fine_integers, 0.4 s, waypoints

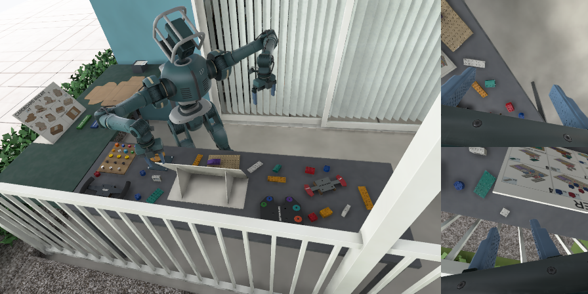R 466 -396 316, -1 1 -100, 32 95 1, 46. L 430 250 339, 0 -2 -100, -1 100 -2, 110. Base. Camera 1304 -455 1129, -64 29 -71, 53 84 -13
46632,-39603,31640,-5151,-30906,-137,4632,43010,25019,33923,-129,31411,-319,11000,0,0,0

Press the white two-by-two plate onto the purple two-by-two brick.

50651,-46087,26758,-9093,-30036,27,4632,43015,25019,33910,-129,31415,-317,11000,-6,-9,-2
